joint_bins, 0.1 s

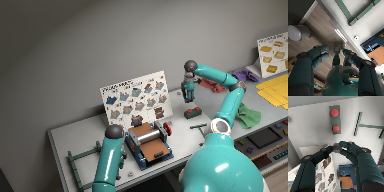R joints 139 126 -85 116 -70 111 63, 327 -471 167, 1 -1 -100, -76 65 -2, 14, tips 0 -15 143, 12 16 145, -12 16 146. L joints 140 77 -75 112 -57 103 -12, 411 182 212, -1 0 -100, 14 -99 0, 36, tips 0 27 146, 12 -26 147, -12 -26 147. Torso joints 374. Base. Camera 4 740 1177, 35 -70 -63, -89 -45 0

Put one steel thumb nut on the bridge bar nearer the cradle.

127 116 133 134 135 125 135 0 128 128 128 128 128 128 128 128 128 128 128 128 128 128 128 128 72 128 128 128 128 128 128 128 128 128 128 128 128 128
